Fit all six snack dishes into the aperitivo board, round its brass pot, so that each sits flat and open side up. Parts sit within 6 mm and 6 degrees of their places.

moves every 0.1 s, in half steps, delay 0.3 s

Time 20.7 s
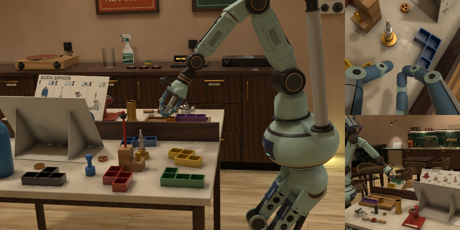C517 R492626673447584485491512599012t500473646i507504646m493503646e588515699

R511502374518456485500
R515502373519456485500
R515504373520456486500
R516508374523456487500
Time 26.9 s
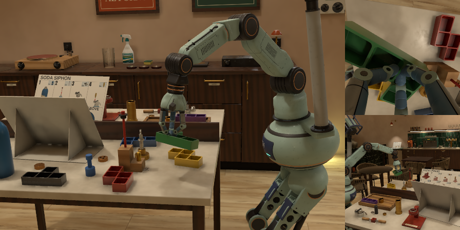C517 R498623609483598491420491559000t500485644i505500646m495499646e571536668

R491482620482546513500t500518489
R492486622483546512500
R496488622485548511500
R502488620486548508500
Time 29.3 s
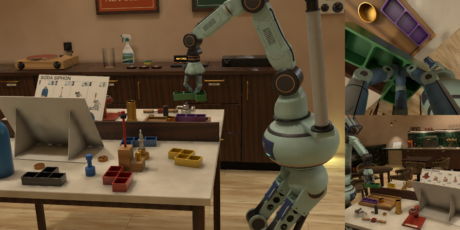C517 R530623751507600497600493502001t500485645i505500646m495499646e590515718

R500534500
R500510500500502500500
hold
hold
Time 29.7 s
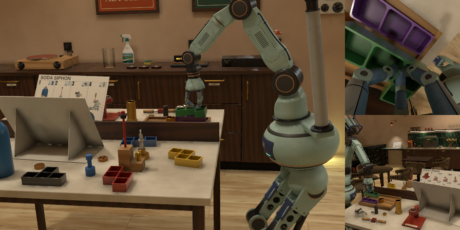C517 R531642753511599495598488486001t500485645i505499646m495499646e579522724

R491498500505494511500
R484498498507490521500
R490496498505494515500
hold
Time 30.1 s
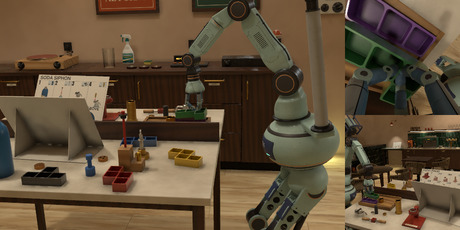C517 R531644753511599495598488485001t500485645i504499646m495499646e578522724

hold
hold
hold
hold
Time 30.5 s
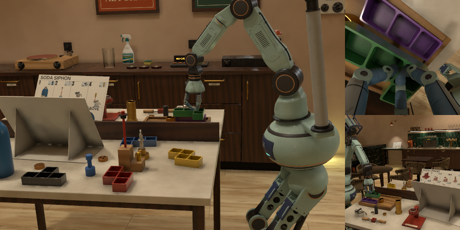C517 R528644752502600499599498490001t500485645i504499646m495499646e581520722

R500500500
hold
hold
hold
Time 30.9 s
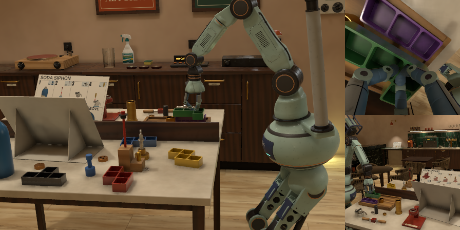C517 R528644753502600499599498490001t500485645i504499646m495499646e581520723

R500502500
R500506500501500502500t500518490
R500508500i470486473
R500508500
R500510500
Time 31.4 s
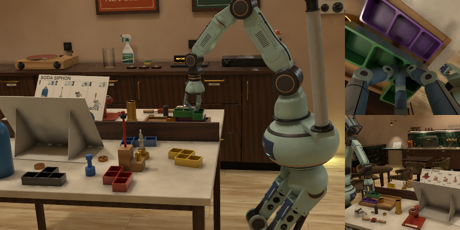C517 R528644753502600499599498490001t500485645i504499646m495499646e580521723

R500510500
R502510499
R502510499i471486475
R500510500
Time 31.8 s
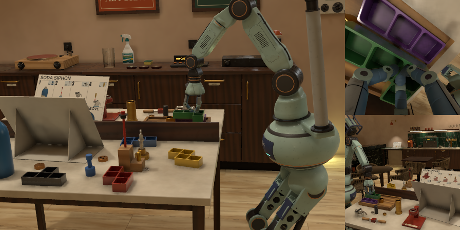C517 R528646753501600499599499490001t500485645i504499646m495499646e579522723

R500510500
R500510500
R500510500
R500510500
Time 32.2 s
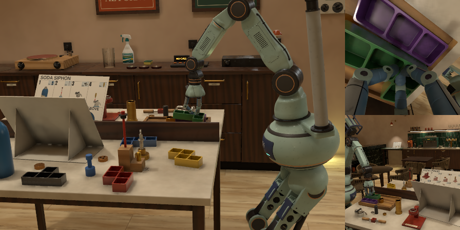C517 R528649753501600499599499490001t500485645i505500646m495499646e578522724

R500510500
R500510500
R500510500t500517491
R500498500
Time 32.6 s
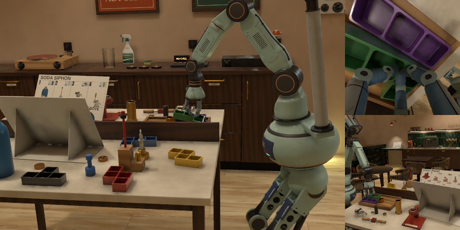C517 R528651753501600499599499490000t500485644i505500646m495499646e577523724

hold
hold
hold
hold
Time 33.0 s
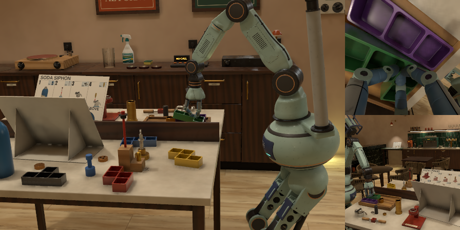C517 R528652752501600499599499490000t500485644i505500646m495499646e576524725

hold
R498482501501500497500
R497466499499500494500
R499462498497500484500
R497468499496500476500
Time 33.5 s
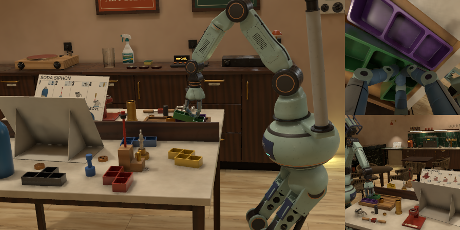C517 R528652753501600499599499490000t500485644i505500646m495499646e576524725

R493480499494498472500
R491490500495498474500
R494496501496498482500
R498498501499500494500
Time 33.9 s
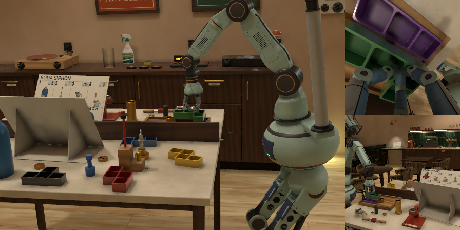C517 R528645752512599498599488490001t500485645i504500646m495499646e576524724

hold
hold
R500500500
R502504499497496503500
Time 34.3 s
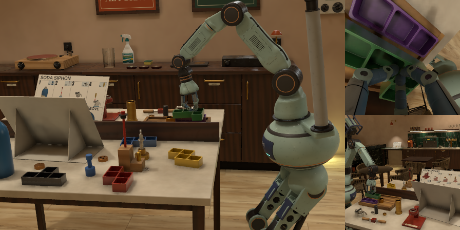C517 R527643753525597496596475491001t500485645i504500646m495499646e571528725

R503508501495492509500
R503510503495494509500
R501510502
R500510500
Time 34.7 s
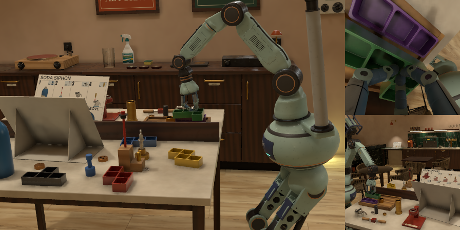C517 R527644753524597495597476492001t500485645i504500646m495499646e571527725

R499510498
R500512500
R500512500
R500510500m531486474
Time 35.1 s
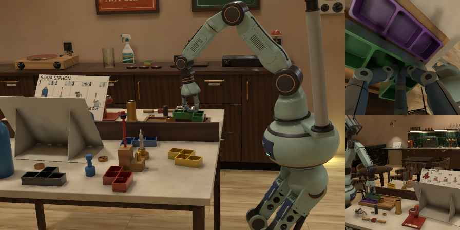C517 R527646753520598494598480495001t500485645i504500646m495499646e572527726

R500510500
R500510500
R500510500
R500510500
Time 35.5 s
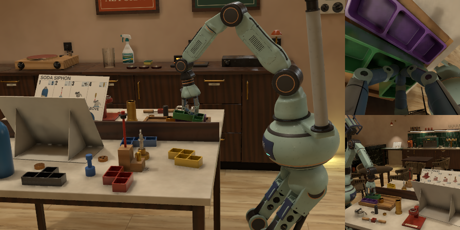C517 R528649753520598494598480495000t500485644i504500646m495499646e570529727

R500510500
R500512500
R500498500
R500498500
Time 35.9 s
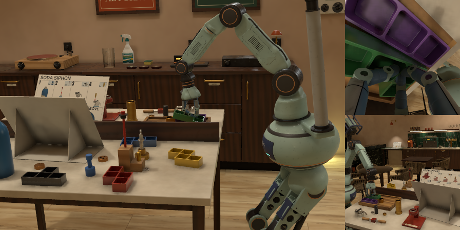C517 R528651753520598494598480495000t500486644i504501646m495500647e569530727

hold
hold
Rm531485473
hold
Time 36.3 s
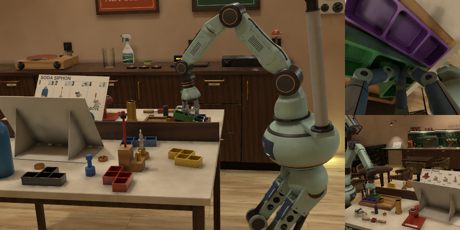C517 R528652753520598494598480495000t500486644i504501646m495500647e569530727

R500498500
R500484500
R500468500
R500462500
R500464500
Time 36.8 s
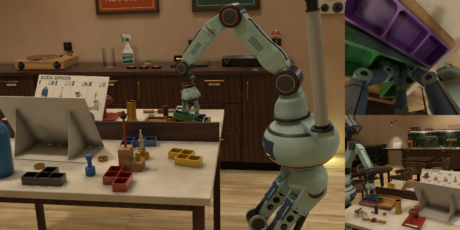C517 R528651753520598494598480495000t500486644i504501646m495500647e569530727

R500478500
hold
hold
hold
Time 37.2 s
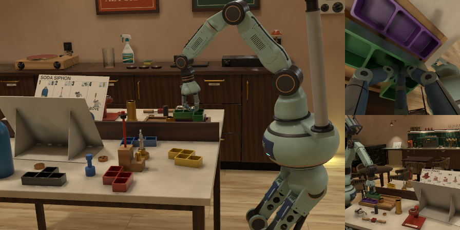C517 R528644753520598494598480495000t500485645i504500646m495499646e573527726

R500502500497502508500
R499506503496502515500
R500508504496502511500
R501508502497500503500
R498510501
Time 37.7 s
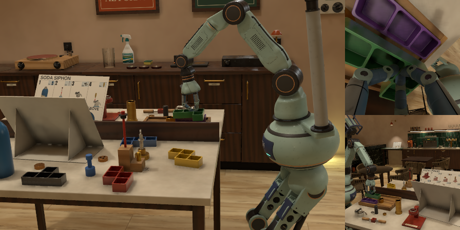C517 R527644753518598493598482495001t500485645i504500646m495499646e574526726

R499510498
R501510497
R500510500
R500510500
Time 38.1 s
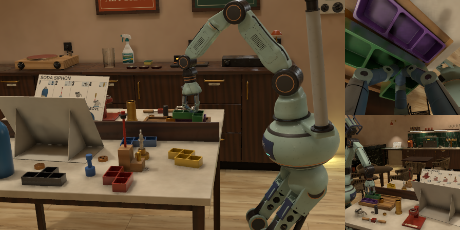C517 R527646753513599491599486495001t500485645i504500646m495499646e574526727

R500510500
R500510500
R500510500
R500512500
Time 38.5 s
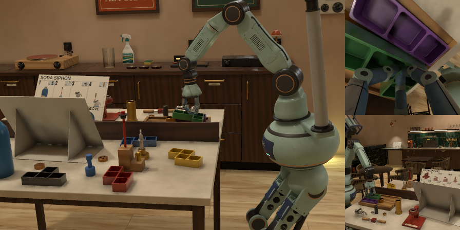C517 R527649753513599491599486495000t500485645i504500646m495499647e573527727

R500512500
R500510500
R500498500
R500498500
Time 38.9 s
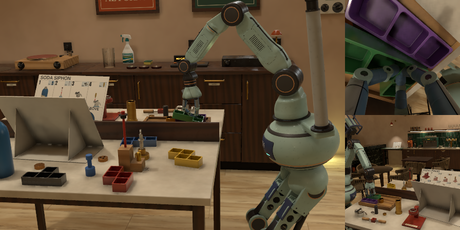C517 R527651753513599491599486495000t500485644i504500646m495499647e572528728

hold
hold
hold
hold
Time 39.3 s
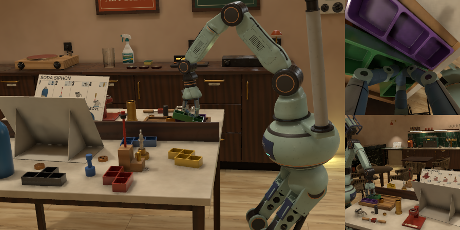C517 R527652753513599491599486495000t500486644i504500646m495499647e571528728

R500472500500500496500
R498450501499500487500
R497456499498504472500
R496478502498506461500
R496492502498504472500
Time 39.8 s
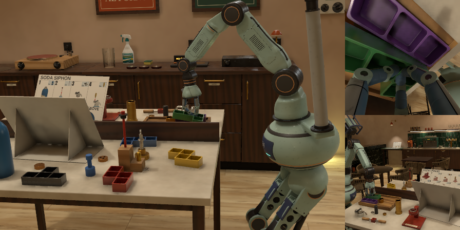C517 R527648753515598491599484495000t500485644i504500646m495499647e572527727

R498498501500500489500
hold
hold
R500500500
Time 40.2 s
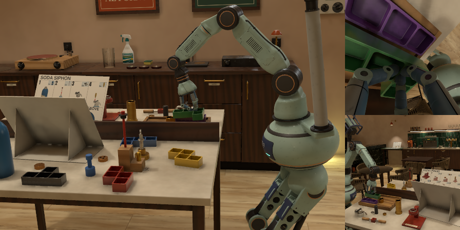C517 R527643753535593490593465492000t500485645i504500646m495499647e567532728

R500504500498500505500
R501508497496498511500
R502508499496498511500
R502510499
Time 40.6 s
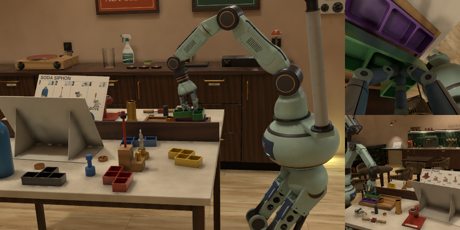C517 R527643753534593490593465492000t500485645i504500646m495499647e567532728

R500512500
R499512498
R500510500
R500510500
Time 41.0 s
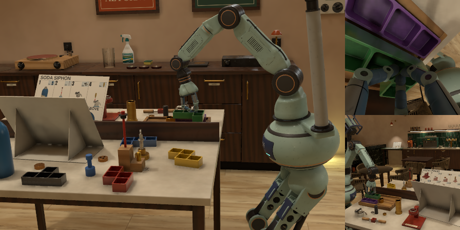C517 R527646753529595488595470494000t500485645i504500646m495499647e568531729

R500510500
R500510500
R498510501t500519489
R498512501
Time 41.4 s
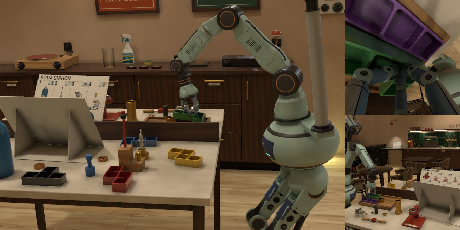C517 R527648753529595488595470494000t500486644i504500646m495499647e567532729

R500512500t500516491i473486477m529487476
R500512500t500512494i478488483m524489482
R500512500t500507497i482491488m520492487
R499498498t500503499i487494492m514494491
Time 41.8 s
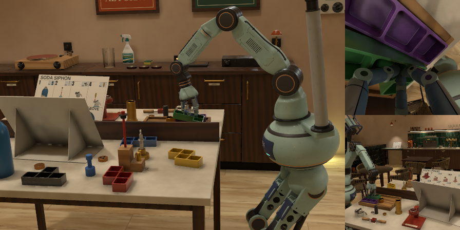C517 R527651753529595488595470494000t500486644i504501646m495500647e566533730

Rt500500501i492497496m510497495
Ri492496495
Ri492496495
hold
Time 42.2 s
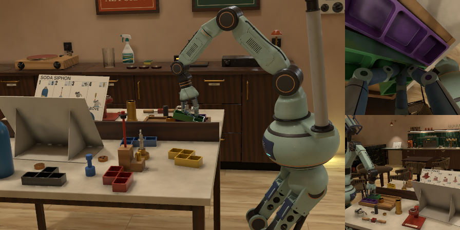C517 R527651753528595488596471494001t500485644i505502647m494501648e566533730

hold
R502500499
R506498499t500501499
R511498500
R512498501
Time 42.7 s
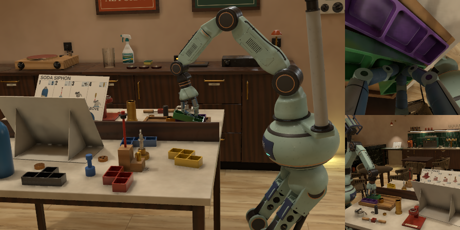C517 R527651753529595488595471494002t500485645i506502648m494501648e566533730

R511498500
R511500500
R508502499
R503506501t500503499i490496495m511497494
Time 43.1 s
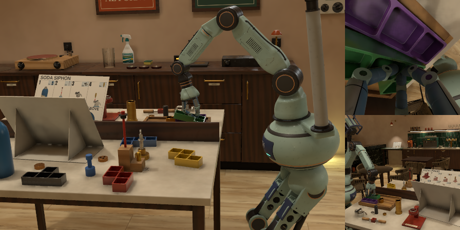C517 R529651753529595488595470494003t500483645i506502647m494501648e567533730

R500510500m509499495
R498512501t500503499i489497494m510498494
R500512500t500501500i490498495m511498495
R500500500m510498495
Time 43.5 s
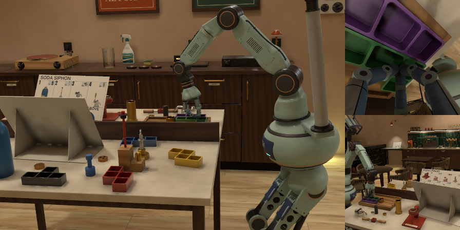C517 R531651753529595488595470494002t500485645i506500647m495499647e567532730

R500498500
Rm511498495
hold
hold
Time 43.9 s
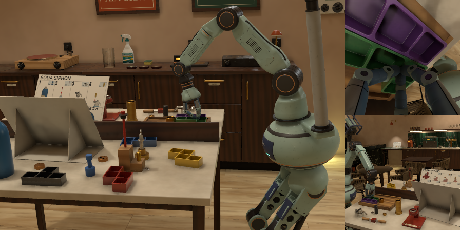C517 R530652753529595488595470494001t500486644i505501647m494499647e567533730

Rt500498500i493499496m508500496
Rt500490499i500503498m499505499
Rt500492497
R500502500t500491498m501503499
Rt500494502m502501499
Rt500496504
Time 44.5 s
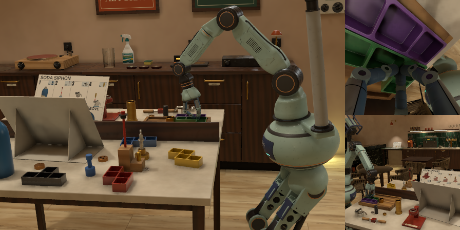C517 R530652753529595488595470494005t500481644i506502646m493501647e567533730

Rt500498504
hold
hold
hold
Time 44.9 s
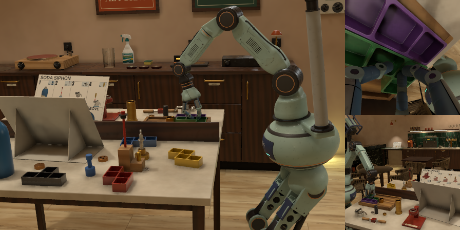C517 R530652753529595488595470494011t500474645i507504646m493503646e567533730

R501480502
R501464506
R502466523
R503482540
R502492552
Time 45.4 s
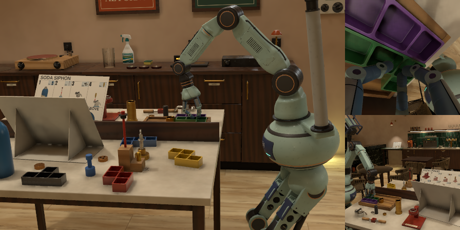C517 R530649753529595488595470494011t500474646i507504646m493503646e567532730

R502500552
R503510540
R502518528
R499514513
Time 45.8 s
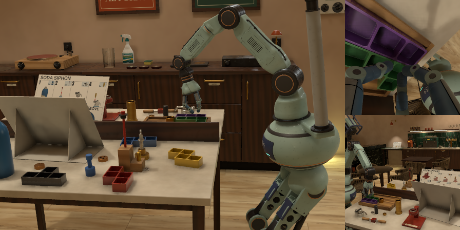C517 R531645762529595488595470494011t500474646i507504646m493503646e569531732

hold
hold
R502502499
R502506499
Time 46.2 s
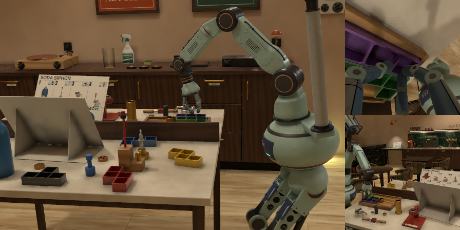C517 R531648767529595488595470494011t500474646i507504646m493503646e568534736

R502510499
R500510500
R500510500
R502512499
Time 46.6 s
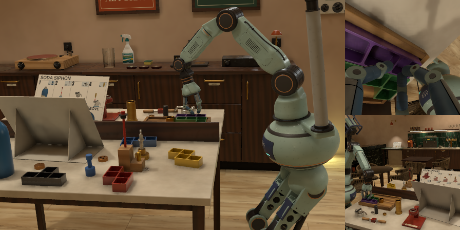C517 R531649767529595488595470494011t500474646i507504646m493503646e568534736

R502512499
R502510499
R506506499
R510502498
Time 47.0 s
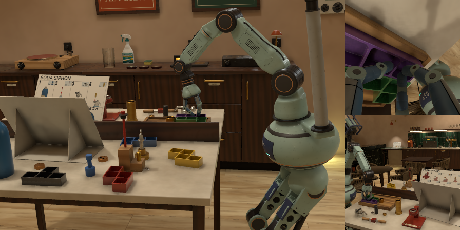C517 R531651767529595488595470494011t500474646i507504646m493503646e567535737

R511500500
R511500500
R510500498
Rt500503500
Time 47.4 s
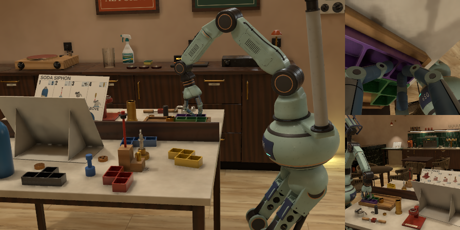C517 R533652766529595488595470494012t500473647i507504646m493503646e567535737

Rt500504499
Rt500506499
Rt500505498
hold
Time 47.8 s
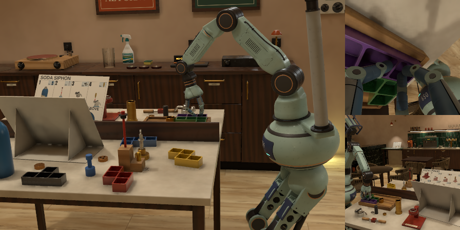C517 R534652766529595488595470494012t500473647i507504646m493503646e568534736

R500496500t500502498
R498470501499492503500t500500499
R494438501497482508500t500498500
R484418490495466513500t500496501
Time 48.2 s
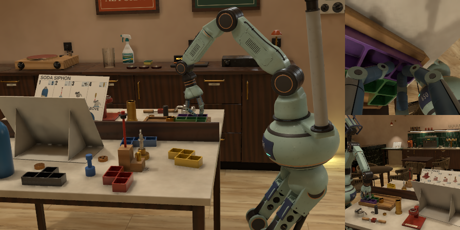C517 R534652766529595488595470494010t500476646i507504646m493503646e568535737

R473412475493452514500
R459424459491440515500t500498501
R448448449489436514500t500500501
R439464444489434514500
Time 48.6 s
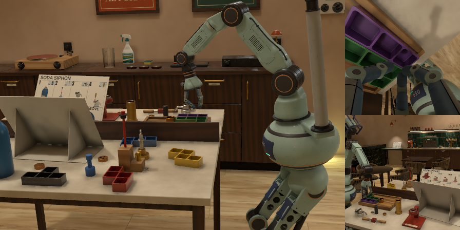C517 R532638765524596490596477514011t500474646i507504646m493503646e573529733

R436474441489432514500
R435484439491432513500
R432488437492432512500
R429492436492432510500
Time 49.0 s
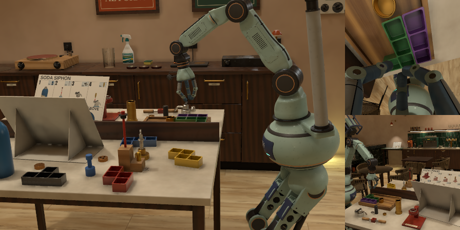C517 R520627754518598493580489559012t500473647i507504646m493503646e576524725

R427496436492432510500
R427500436493432514500
R429500436496434515500
R429500436498434514500
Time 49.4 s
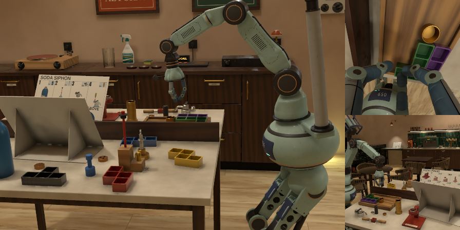C517 R504625740513599495539499592012t500474647i507504646m493503646e572526720

R429500436498432514500
R429504436497432512500
R429506436498432510500
R429508436500430511500
